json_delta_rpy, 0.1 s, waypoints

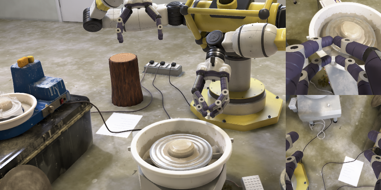R 600 -324 652, 46 27 -85, 50 -87 0, 180, tips 29 -103 234, 29 102 235, -29 102 235, -29 -102 235. L 860 144 453, 78 18 -60, 24 -97 3, 0, tips 30 11 234, 29 -12 234, -29 -17 235, -29 17 235. Camera 2122 638 1189, -76 -49 -44, -51 86 -8

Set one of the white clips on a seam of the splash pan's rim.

{"right": {"position": {"x": -0.3, "y": 0.3, "z": 1.3}, "rotation": {"roll": 0.0, "pitch": 0.0, "yaw": 0.1}, "thumb": {"thumb_x": 0.0, "thumb_y": -0.3, "thumb_z": 0.6}, "index": {"index_x": 0.0, "index_y": 0.1, "index_z": -0.4}, "middle": {"middle_x": 0.0, "middle_y": 0.1, "middle_z": -0.4}, "ring": {"ring_x": 0.0, "ring_y": -0.2, "ring_z": -0.4}}, "left": {"position": {"x": 37.1, "y": 63.5, "z": 7.0}, "rotation": {"roll": -0.5, "pitch": 3.3, "yaw": 7.8}, "thumb": {"thumb_x": 0.0, "thumb_y": -1.0, "thumb_z": -1.4}, "index": {"index_x": 0.0, "index_y": 3.0, "index_z": -1.1}, "middle": {"middle_x": 0.0, "middle_y": 5.5, "middle_z": -1.4}, "ring": {"ring_x": 0.0, "ring_y": -5.4, "ring_z": -1.5}}}
